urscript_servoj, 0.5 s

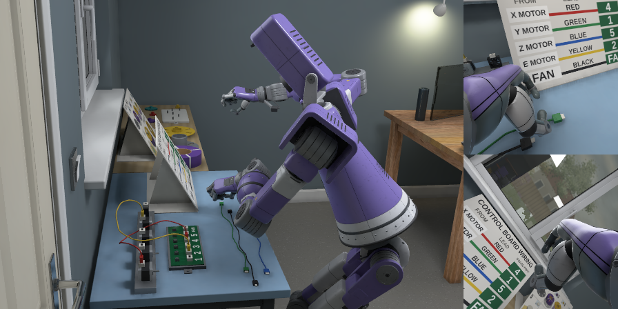R joints 90 115 -69 123 20 3 55, 468 -424 334, 71 -7 -70, 65 44 62, 14, tips 17 27 106, 17 67 108, 7 43 74, -10 40 66. L joints 61 -4 -79 95 -18 -85 108, 433 -209 43, 26 -45 -86, -95 -30 -13, 14, tips 17 -26 106, 17 -68 108, 6 -44 74, -10 -41 66. Torso joints 402. Base. Camera 0 1576 843, 20 -92 -32, -97 -22 3
servoj([1.5652, 2.0126, -1.2123, 2.1489, 0.3514, 0.0503, 0.9513]) # right
rq_move(218) # right
set_thumb([0.017, 0.027, 0.106]) # right
set_index([0.017, 0.067, 0.108]) # right
set_middle([0.007, 0.043, 0.074]) # right
set_ring([-0.010, 0.040, 0.066]) # right
servoj([1.0667, -0.0669, -1.3793, 1.6593, -0.3088, -1.4776, 1.8793]) # left
rq_move(217) # left
set_thumb([0.017, -0.026, 0.106]) # left
set_index([0.017, -0.068, 0.108]) # left
set_middle([0.006, -0.044, 0.074]) # left
set_ring([-0.010, -0.041, 0.066]) # left
set_torso([0.402])
set_base([0.000, 0.000, 0.0000])

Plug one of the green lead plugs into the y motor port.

servoj([1.5672, 2.0120, -1.2157, 2.1484, 0.3511, 0.0511, 0.9505]) # right
set_thumb([0.017, 0.026, 0.107]) # right
set_index([0.017, 0.068, 0.107]) # right
set_ring([-0.010, 0.041, 0.066]) # right
servoj([1.0831, -0.1238, -1.4145, 1.5726, -0.2149, -1.5255, 2.0580]) # left
rq_move(216) # left
set_thumb([0.017, -0.026, 0.107]) # left
set_index([0.017, -0.068, 0.107]) # left
set_ring([-0.010, -0.040, 0.066]) # left
set_base([0.000, 0.000, -0.0001])
